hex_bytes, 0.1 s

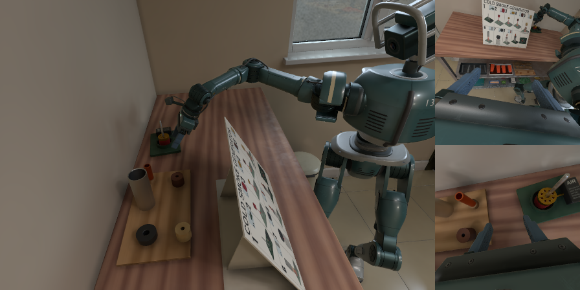R -193 537 796, -54 84 -6, -13 -1 99, 66. L 679 329 365, -83 52 20, 21 -4 98, 110. Base. Camera 644, -3 58 81, 100 5 0

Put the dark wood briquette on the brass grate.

7CE70B7FC877805740679800800800800800800000800800800
